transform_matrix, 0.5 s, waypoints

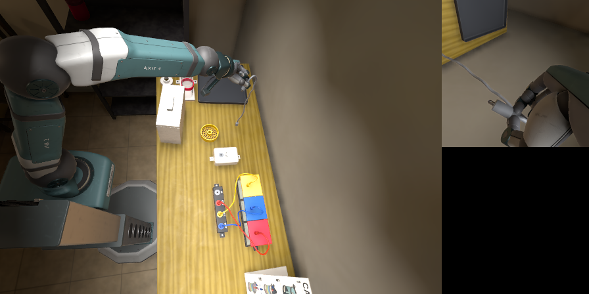R 362 -588 1240, -21 -84 -50, 96 -6 -29, 0, tips 18 37 106, 19 53 107, 7 45 63. Base. Camera -133 -382 1818, 39 -14 -91, -4 -99 14
matrix: -0.211 0.956 -0.205 0.362 0.534 -0.063 -0.843 -0.588 -0.818 -0.287 -0.497 1.240; gripper: 0.000; thumb: 0.018 0.037 0.106; index: 0.019 0.053 0.107; middle: 0.007 0.045 0.063
base: 0.000 0.000 0.000

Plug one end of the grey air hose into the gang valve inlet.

matrix: -0.160 0.957 -0.244 0.332 0.513 -0.130 -0.848 -0.612 -0.843 -0.261 -0.470 1.162; thumb: 0.020 0.054 0.096; index: 0.023 0.037 0.097; middle: 0.007 0.044 0.063
